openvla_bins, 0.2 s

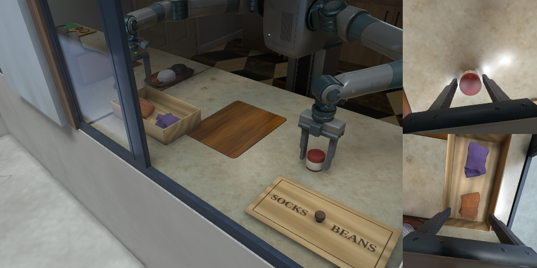R -272 -203 1382, 5 82 56, -69 44 -57, 115. L 376 87 1078, 6 83 56, 72 35 -60, 76. Base. Camera 726, -6 -83 -56

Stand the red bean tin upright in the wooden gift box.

128 128 128 128 128 128 229 127 128 128 128 128 128 72 128 128 128
